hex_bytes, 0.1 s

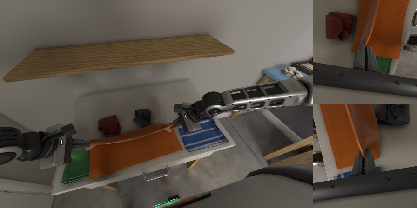R 75 446 261, -51 85 11, -23 -26 94, 3. L -265 414 161, 26 89 36, 23 31 -92, 3. Base. Head -14 49. Camera 1346, 0 75 66, 100 0 0

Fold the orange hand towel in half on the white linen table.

7FA7C381C7D781D7F4FFF80285181F84580D812F95800800800800800
